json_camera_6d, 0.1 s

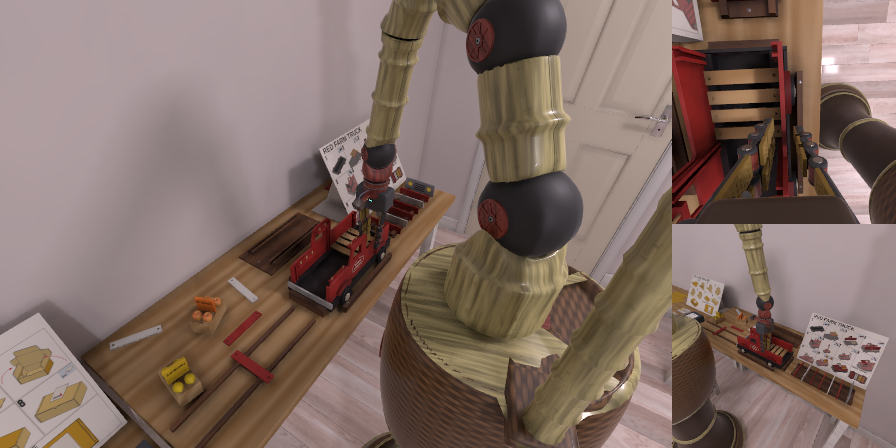R 101 45 1071, -1 80 60, 83 34 -44, 26. Base. Camera 799, 1 -80 -60
{"arm": {"position": [0.101, 0.045, 1.071], "rotation": [0.558, -0.490, 0.670, 0.830, 0.343, -0.440], "gripper": 0.026}, "base": [0.000, 0.000, 0.000]}

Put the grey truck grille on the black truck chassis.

{"arm": {"position": [0.104, 0.015, 1.053], "rotation": [0.547, -0.494, 0.675, 0.837, 0.336, -0.432], "gripper": 0.030}, "base": [0.000, 0.000, 0.000]}
